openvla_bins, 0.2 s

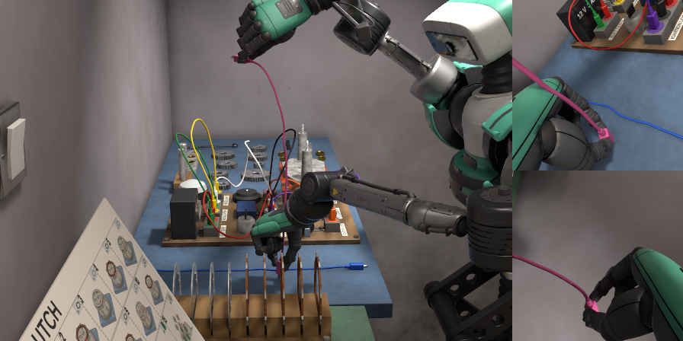R -17 -200 1299, -59 49 64, -62 23 -75, 1, tips 15 35 124, 16 58 125, 6 44 65, -10 42 58, -22 41 53. L 43 169 1364, 2 90 44, 79 25 -56, 1, tips 15 -35 124, 16 -57 125, 6 -44 66, -9 -40 58, -21 -40 53. Base. Camera 591, -2 -96 -29

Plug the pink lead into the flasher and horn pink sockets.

129 134 134 118 133 115 0 128 128 128 128 128 128 128 128 128 128 128 128 128 128 128 129 109 126 129 118 123 0 128 128 128 128 128 128 128 128 127 128 128 128 128 127 127 128 128 128
